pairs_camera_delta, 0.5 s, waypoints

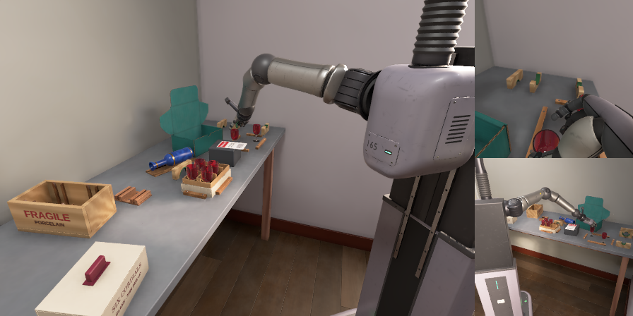R -13 -155 1293, -55 54 64, 56 -32 76, 35, tips 12 7 104, 13 72 105, 5 36 62, -8 34 56. Base. Camera 468, 0 -92 -39

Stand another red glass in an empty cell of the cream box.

position x=+1 y=+23 z=+9 rotation rx=+0.0 ry=+0.0 rz=+0.0 grip=-7 thumb thumb_x=+0 thumb_y=+5 thumb_z=+0 index index_x=+0 index_y=-4 index_z=+0 middle middle_x=+0 middle_y=+0 middle_z=+0 ring ring_x=+0 ring_y=+0 ring_z=+0 | base forward=+0 left=+0 turn_left=+0.0
